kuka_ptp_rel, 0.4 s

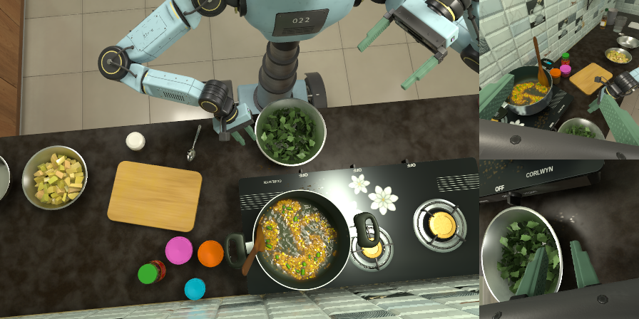R joints 44 64 -55 139 -121 67 61, 363 -167 158, 38 41 -83, 22 -91 -35, 30. L joints 94 39 -27 120 -87 88 18, 355 104 598, 54 -73 -42, -84 -49 -22, 110. Torso joints 322. Camera 667 -205 1276, -21 1 -98, 9 100 -1

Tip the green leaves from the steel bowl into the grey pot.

R: PTP_REL {A1 -3.67, A2 -2.30, A3 -2.50, A4 0.82, A5 -3.63, A6 -0.03, A7 2.35}
